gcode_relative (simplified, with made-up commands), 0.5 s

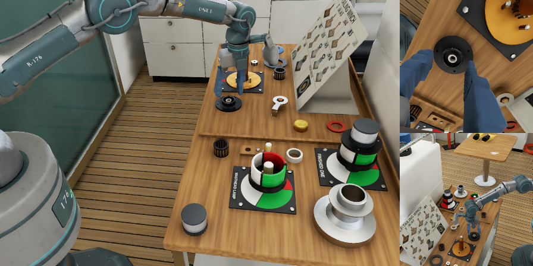R 730 254 52, 0 -1 -100, 100 2 0, 60. Camera 473 -624 634, 10 76 -64, 98 -19 -7

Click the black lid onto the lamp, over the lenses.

G91 G1 X-4.1 Y1.8 Z-13.9 A-0.1 B0.0 C1.4 S59.6
